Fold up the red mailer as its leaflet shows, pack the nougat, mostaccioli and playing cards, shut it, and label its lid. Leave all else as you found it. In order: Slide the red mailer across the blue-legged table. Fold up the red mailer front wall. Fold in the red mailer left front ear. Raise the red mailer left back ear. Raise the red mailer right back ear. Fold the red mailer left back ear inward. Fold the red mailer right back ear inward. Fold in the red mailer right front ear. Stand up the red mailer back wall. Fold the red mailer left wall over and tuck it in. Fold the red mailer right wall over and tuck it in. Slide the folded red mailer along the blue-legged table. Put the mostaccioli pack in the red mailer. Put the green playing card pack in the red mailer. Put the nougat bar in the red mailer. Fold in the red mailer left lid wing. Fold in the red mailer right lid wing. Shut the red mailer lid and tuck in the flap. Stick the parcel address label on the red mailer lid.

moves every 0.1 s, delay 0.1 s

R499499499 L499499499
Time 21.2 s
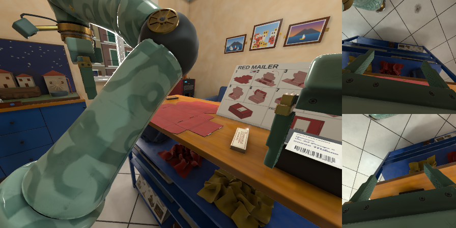C520 R547528270500600500439500579110e581500212 L445513333500600500439500579110e502490301 E553520

R499498499 L499498499
R499493499e495489495 L499494499e498495499
R498487499e491479491 L498489498e497491498
R497482498501500499500e490475490 L497483497501500499500e496486497
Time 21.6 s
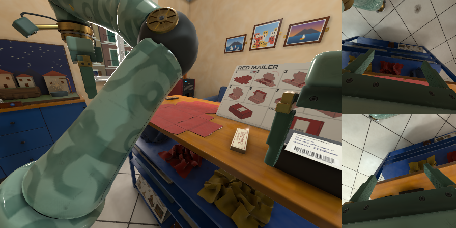C520 R547528270500600499439500579110e580499212 L445513333499600500439500579110e502490301 E553520

R498479498e489473490 L498479498e495482496
R499476499e487471491 L499476499e494479494
R499472499e484469491 L499472499e492476491
R499473499e485472492 L499474499e492478492
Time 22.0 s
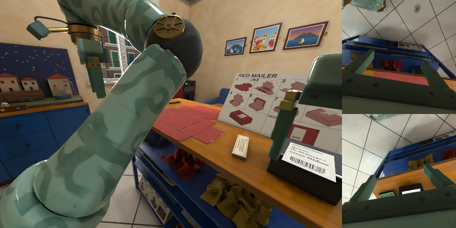C520 R552528274501600500439500579110e580497211 L449513336500600501438500579110e505492303 E553520

R500476499e488475494 L499477499e493480493
R500481500e491479495 L499482500e495482495
R499481500e490478496 L500481500e495481495
R499479499e490477496 L500479499e495481494
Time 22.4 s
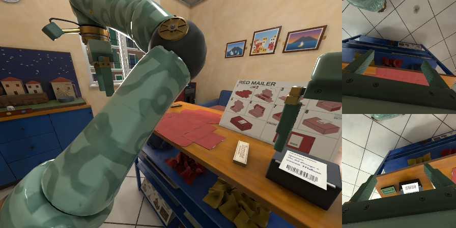C520 R556527277500600500439500579110e579495212 L454513339500600500438500579110e506493303 E553520

R499478499e489477496 L499478499e494480494
R500478500e489478496 L500478500e494480494
R500479500e489478496 L500478500e494480494
R500480500e490479497 L500480499e495482495
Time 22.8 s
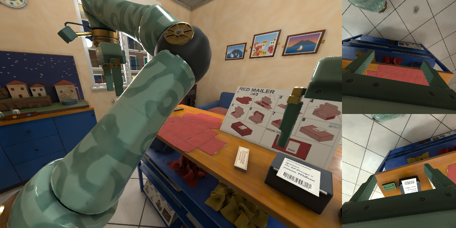C520 R561527280500600500439500579110e578495213 L458513343500600501438500579110e508494303 E553520

R500480500e491480497 L500480499e495482495
R500480500e490480498 L500480500e495481495
R500480500e491480498 L500480500e495481495
R500479500e490479498 L500479500e495481495
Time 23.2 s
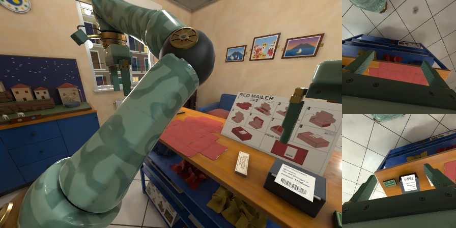C520 R565528284500600500439500579110e578495216 L463514346500600501438500579110e510495304 E553520

R500480499e490479498 L500480500e495481496
R500480500e490480498 L500480500e495481495
R500481501e491481499 L501481500e495481496
R500482500e492481499 L501481500e496482496
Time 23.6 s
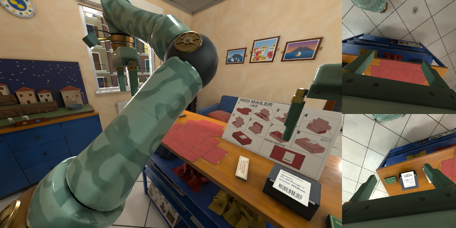C520 R569529287500600500439500579110e577495218 L467514349500600501439500579110e512496305 E553520

R501485500500500500500e494483499 L501484500e497484498
R501489500e495486500 L501489500499500500500e499488499
R501494501e497491500 L501493501e499493500
Le500498500
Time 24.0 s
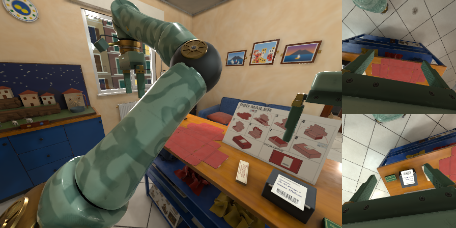C520 R573532290500600500439500579110e578496220 L471517352500600500438500579110e514498307 E553520

R500499500500500500500 L500499500
hold
hold
hold
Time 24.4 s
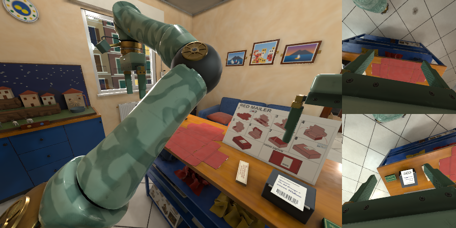C520 R573532290500600500439500579110e578496220 L471517353500600500438500579110e514498307 E553520

L499500499500500501500
L497501498499500502500
L493502496497500504500
L489503493496499506500
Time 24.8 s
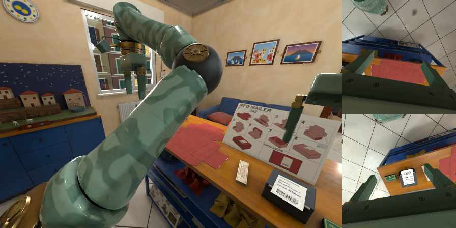C520 R573532290500600500439500579110e578496220 L470518352498600498438500579110e515498307 E553520

L486504490494498508500
L483504487492498510500
L480503484490498513500e504508504
L477502481488498515500e506510503
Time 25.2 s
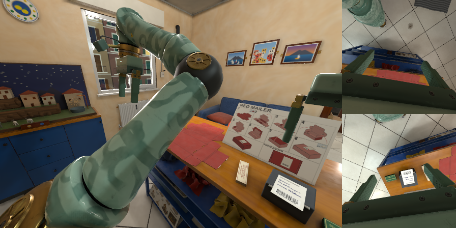C520 R573532290500600500439500579110e578496220 L464520347484598488436499577110e516501309 E553520

L476499478486498517500
L474495475484497519500
L474491473482497520500
L475485471479497522500e508521509
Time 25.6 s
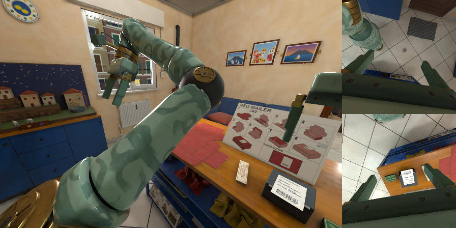C520 R573532290500600500439500579110e578496220 L453519337461586466434499575110e519507312 E553520

L477478469477497523500e508523509
L481470469475496523500e507526511
L486462471472496524500e507529510
L493456474469495525500e508530508
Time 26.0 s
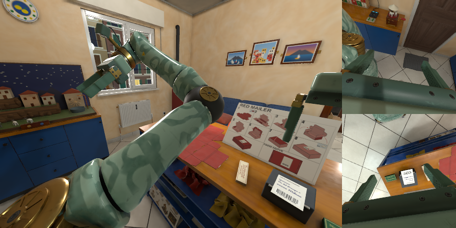C520 R573532290500600500439500579110e577496220 L444508324440551439430502571110e522517316 E553520

L501450478466494525500e506534510
L511446485465493524500
L520444494463492524500
L529444504460491523500
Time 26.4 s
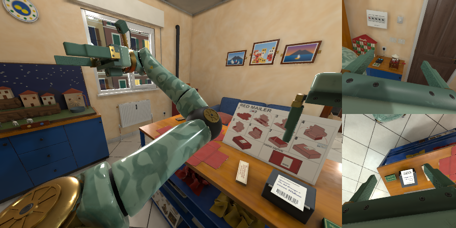C520 R573532290500600500439500579110e577496220 L447486316438492422421509561110e525530320 E553520

L538448514458489521500
L544454525457486519500e498546506
L547464535457483517500e495548505
L548475544457480514500e493548502
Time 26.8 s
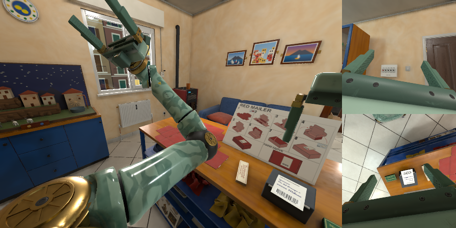C520 R573532290500600500439500579110e577496220 L464464324464430438408516536110e525548322 E553520

L543488549458478511500e491547500
L536499550460476509500e488547499
L524507544465475505500e485543499
L511510532472476501500e483537500
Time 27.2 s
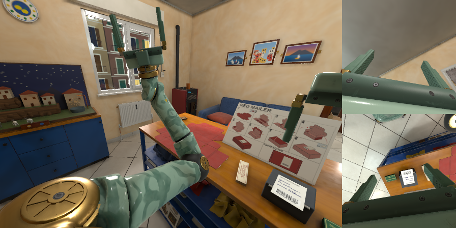C520 R573532290500600500439500579110e577496220 L481461345490402483401512494110e521568322 E553520

L500508518479479497500e481531503
L491503505486484493500e479524506
L487499494491490490500e479516509
L487495486495497488500e479510512
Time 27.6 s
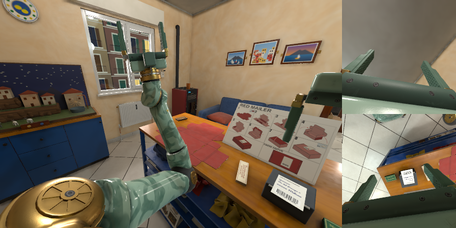C520 R573532290500600500439500579110e577496220 L480463351483402508408512463110e513582324 E553520

L490492483497503488500e478504516
L496490486497508490500e478498518
L503491491496511492500e478495518
L512494496493513495500e477493518
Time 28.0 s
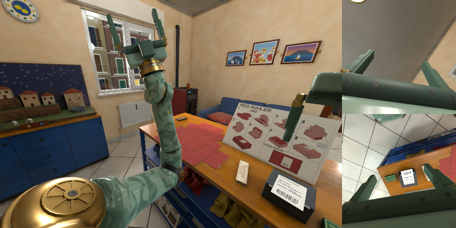C520 R573532290500600500439500579110e577496220 L478460345469406515409525468110e503584331 E553520

L522498502489514500500e475493517
L532502508486513505500e474492517
L539509513483510509500e474491516
L545517516480507513500e473491515
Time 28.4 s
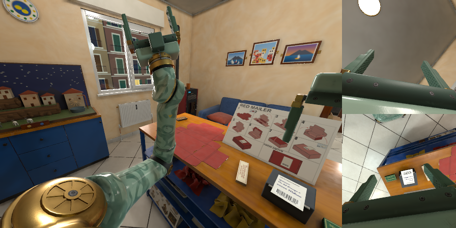C520 R573532290500600500439500579110e578496220 L489460347476410537403519483110e493581338 E553520

L548525517479504517500e473490514
L548534518478500521500e472490513
L543542520478496524500e473490511
L537550520478492527500e473489509
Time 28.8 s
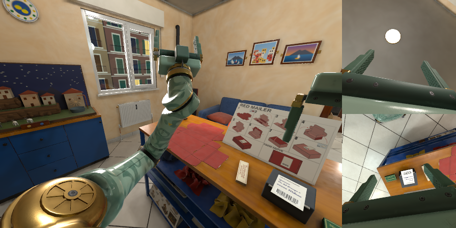C520 R573532290500600500439500579110e577496220 L510474355500424565402487485110e481577344 E553520

L529557519479488530500e473489508
L520560517480485532500e475489507
L512562516482484533500e476488505
L505561513483485533500e477489504
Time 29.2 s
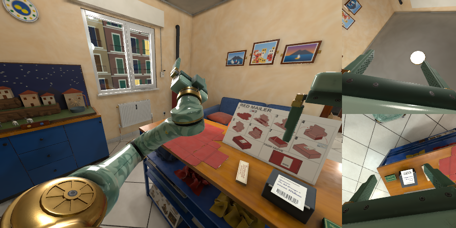C520 R573532290500600500439500579110e577496220 L522500363515451586424439478110e468572347 E553520

L501558510484488532500e482490503
L501552506484493529500e487491502
L505545501485498523500e493493501
L510540497485503518500e498494501
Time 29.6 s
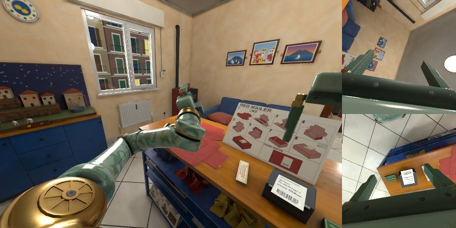C520 R573532290500600500439500579110e577496220 L523524367518479596463408487110e458567349 E553520

L513539494483506515500e501494501
L516537491482508513500e504494502
L519538487481510512500e505493502
L518538485480510512500e505492502
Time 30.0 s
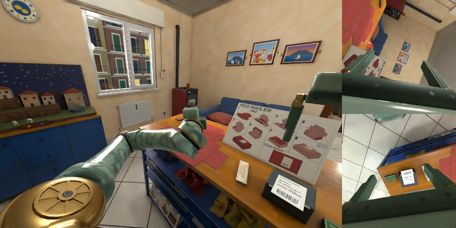C520 R573532290500600500439500579110e577496220 L530542364529509595486402513110e458564350 E553520

L516540482479510513500e504490502
L513541479478510514500e504489502
L510540477478509514500e505489502
L506539475477509515500e504488502
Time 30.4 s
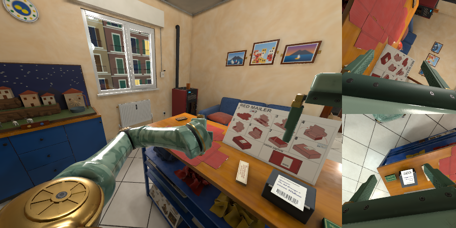C520 R573532290500600500439500579110e578496220 L537560356537544582509411544110e461560350 E553520

L502536474477508515500e502487502
L497533472478506515500e502487502
L494529471479505514500e503488501
L492524471479504513500e502488501
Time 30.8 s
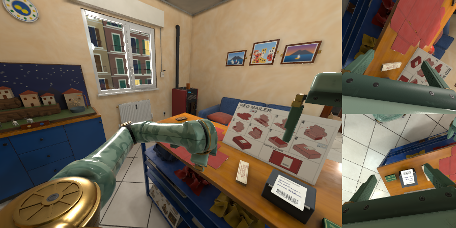C520 R573532290500600500439500579110e577496220 L537576344530575558533434568110e462555351 E553520

L491519472479503512500e501488501
L490515473481502511500e501489501
L489511474483501510500e500490501
L490507476484500508500e501492500
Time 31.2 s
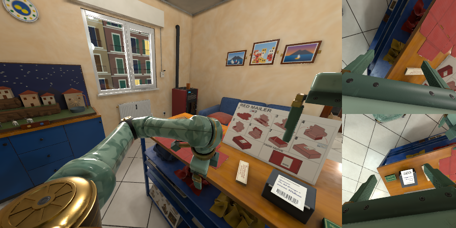C520 R573532290500600500439500579110e577496220 L533584332517593532545464581110e463550351 E553520

L491504478485500507500e500492500
L492502481487500507500e501493500
L493501484489499506500e500494500
L494500486491499504500e499496500
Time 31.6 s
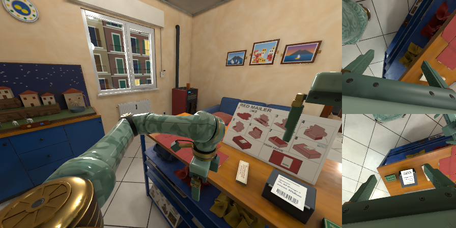C520 R573532290500600500439500579110e577496220 L529586323505599511548487587110e463546351 E553520

L495499489493499503500e499496500
L496499491494499503500e500496500
L498499493496499502500
L498499496498500501500
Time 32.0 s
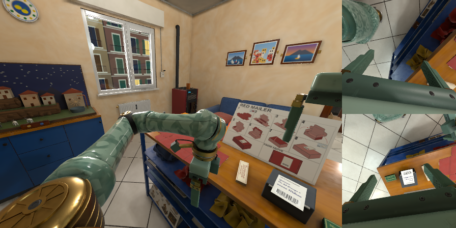C520 R573532290500600500439500579110e577496220 L527586319501600501547499588110e463544351 E553520

hold
hold
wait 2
R499500500500500501500
R498501502501500502500
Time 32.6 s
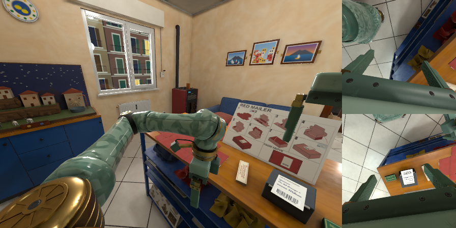C520 R573532290500600500439500579110e577496220 L527586318500600500547500588110e463544351 E553520

R496502503503501504500e504501498
R495503504504501505500e505501496
R493503506505502507500e507502496
R491503508506503509500e509504496
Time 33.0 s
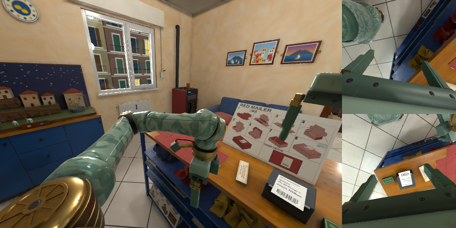C520 R572533291495600503440494580110e579496220 L527586318500600500547500588110e463544351 E553520

R488502510508503511500e510504494
R485502511509504513500e511504493
R483499512509506516500e513506493
R480496513509508519500e514508492
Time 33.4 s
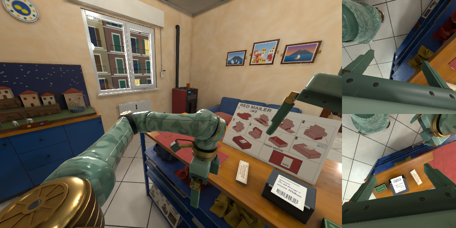C520 R567534296480597515447476581110e583498217 L527586318500600500547500588110e463544351 E553520

R478491514510510522500e515508491
R477487515509512526500e516509490
R478481515508515529500e517510489
R480474515507517533500e518511487
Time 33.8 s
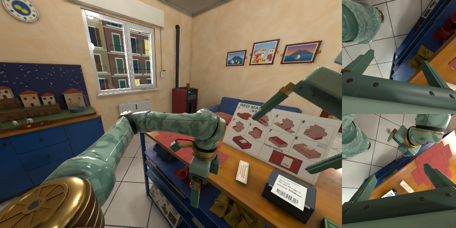C520 R557531302453582532471452583110e589501214 L527586318500600500547500588110e463544351 E553520

R485468515506519536500e518512486
R491463515503521540500e518513485
R499459514500522543500e518515485
R510458513497523546500e518516483
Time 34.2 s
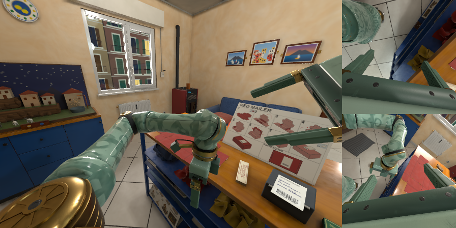C520 R551518310431547555525444579110e596506209 L527586318500600500547500588110e463544351 E553520

R522460511495523548500e517516484
R534464510492524552500e517517482
R545473509489524554500e516518483
R553484506487523554500
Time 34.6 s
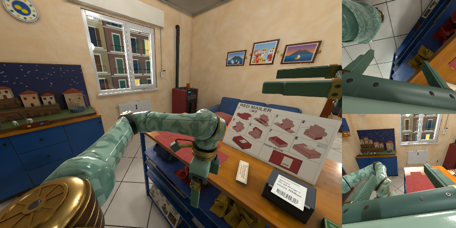C520 R560501315438503578578491562110e603512202 L527586318500600500547500588110e463544351 E553520

R558497502485523554500
R563512498483523555500
R562527493482523555500
R557541487481523553500e511520480
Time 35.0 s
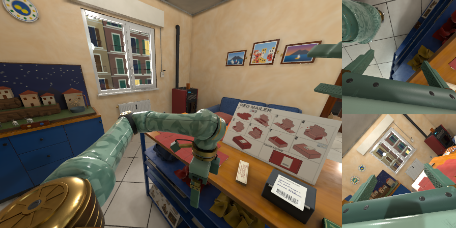C520 R585500317476487596568568526110e609519193 L527586318500600500547500588110e463544351 E553520

R550554480480523551500e510521480
R542563473478523549500e507516481
R531567466478523545500e505513482
R520571460477523542500e505515480
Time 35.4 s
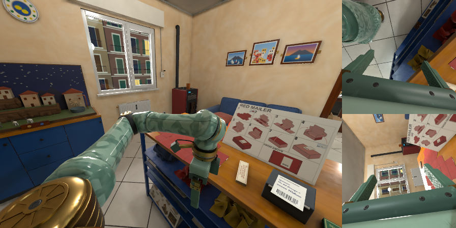C520 R608523308513513598500599487110e613528184 L527587318500600500547500588110e463544352 E553520

R511570454475522538500e503512482
R502565449475521533500e502510482
R494561444475520530500e502512481
R489555443475518526500e501511483
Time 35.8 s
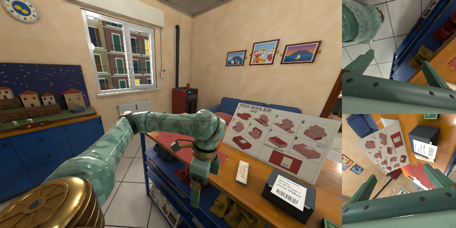C520 R613553288523557579439572466110e615534175 L527587318500600500547500588110e463544352 E553520

R486546444476516521500e500508485
R484538443476514518500e499506487
R484531445477512515500e499506487
R484525448479511512500e499507488
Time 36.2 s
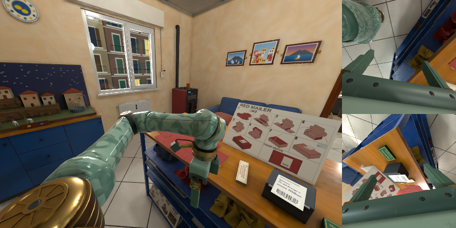C520 R607574263515586548412533467110e615538167 L527586318500600500547500588110e463544352 E553520

R485520453481509509500e499507490
R487515458483506507500e499506491
R489512462485505506500e498503492
R491508468487504505500e499504493
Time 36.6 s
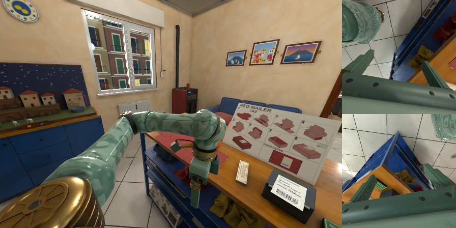C520 R601583242506598521404511474110e614542161 L527586318500600500547500588110e463544351 E553520

R492505473489503503500e499503495
R494504479491502502500e499502497
R496503484493502502500e499500498
R497502489495501501500e500501498
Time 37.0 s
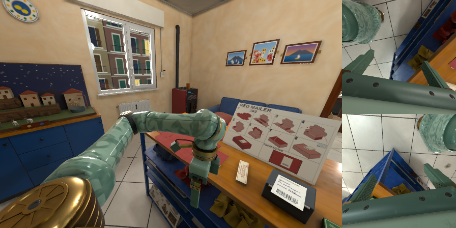C520 R597586230501600504403502478110e613543158 L527586318500600500547500588110e463544351 E553520

R498500495
hold
R499500499
hold
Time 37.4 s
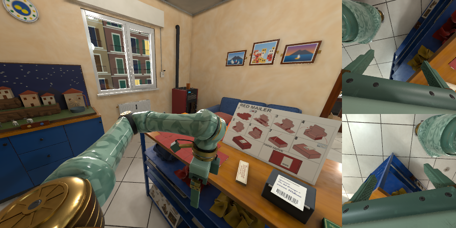C520 R597586227500600500402500479110e613543158 L527586318500600500547500588110e463544351 E553520

hold
hold
B501504500
B504510501
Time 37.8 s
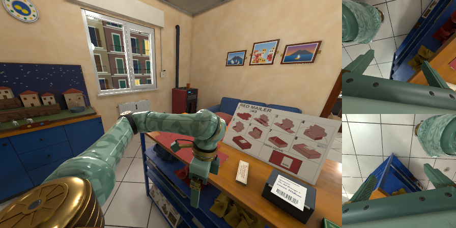C520 R597587227500600500402500479110e613544158 L527586318500600500547500588110e463544352 E553520

B506517501
B508523501
R499499501 B510529502
B512535502
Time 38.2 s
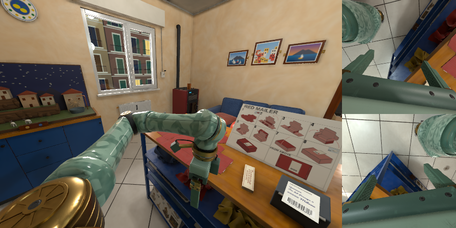C520 R597587227500600500402500479110e614544156 L527586318500600500547500588110e464544350 E553520

B515541502
B516546503
B518551503
B519555503
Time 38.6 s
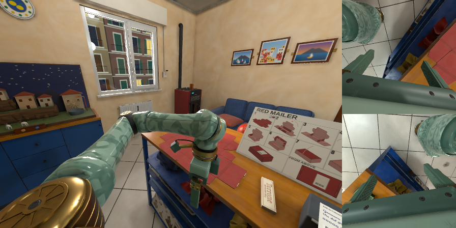C520 R597587227500600500402500479110e614543155 L527586318500600500547500588110e464544349 E553520

B520558503
B522561503
B522563504
B523567504
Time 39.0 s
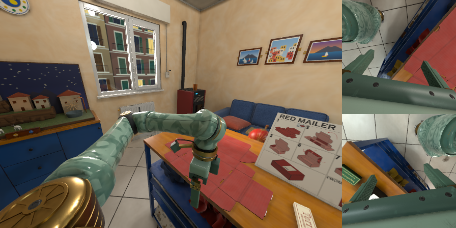C520 R597587227500600500402500479110e614543154 L527586318500600500547500588110e465544348 E553520

B524567504
B524567504
B523566503
B523566503
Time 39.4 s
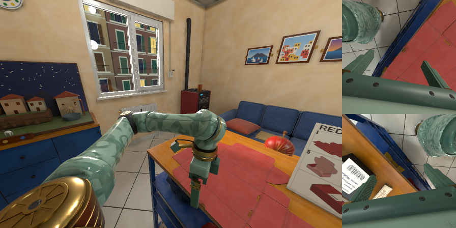C520 R597586227500600500402500479110e614543154 L527587318500600500547500588110e465544348 E553520

B522564504
B521560504
B521558503
B519555503
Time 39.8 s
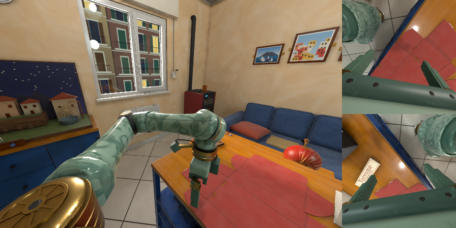C520 R597586227500600500402500479110e614543154 L527586318500600500547500588110e465544348 E553520

B517550503
B516546503
B514540502
B512534502
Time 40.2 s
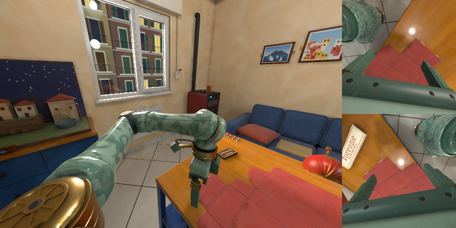C520 R597586227500600500402500479110e614543155 L527586318500600500547500588110e464544349 E553520

B511529502
B508522501
B505516501
B503509501
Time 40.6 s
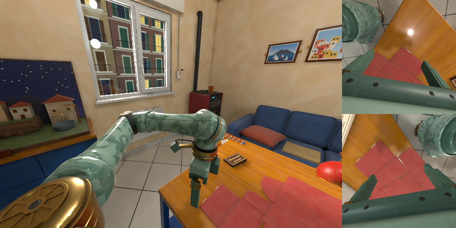C520 R597586227500600500402500479110e614543156 L527587318500600500547500588110e464544350 E553520

hold
hold
hold
hold
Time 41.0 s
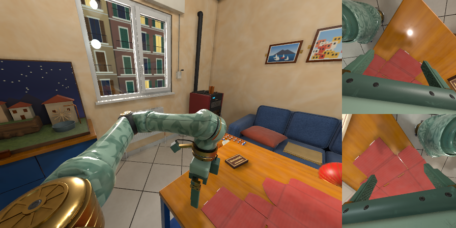C520 R597587227500600500402500479110e613543158 L527586318500600500547500588110e463544352 E553520

hold
E490505
E466515
E434530
